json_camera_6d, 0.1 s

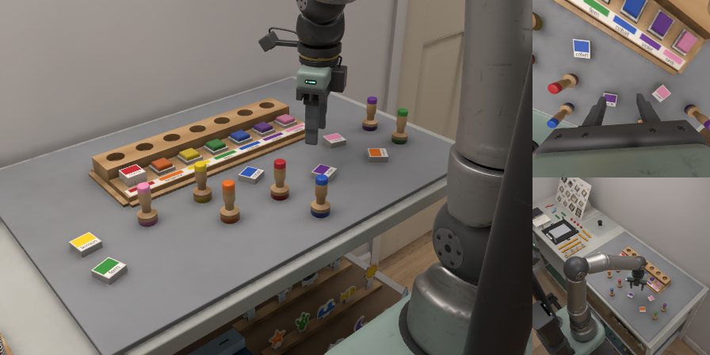R 85 -83 978, 0 86 51, 29 -49 82, 54. Camera 1371, -1 -86 -51
{"arm": {"position": [0.085, -0.083, 0.978], "rotation": [-0.958, -0.143, 0.247, 0.285, -0.490, 0.823], "gripper": 0.054}}

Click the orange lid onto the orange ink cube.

{"arm": {"position": [0.137, -0.088, 0.989], "rotation": [-0.980, -0.093, 0.178, 0.200, -0.505, 0.839], "gripper": 0.054}}
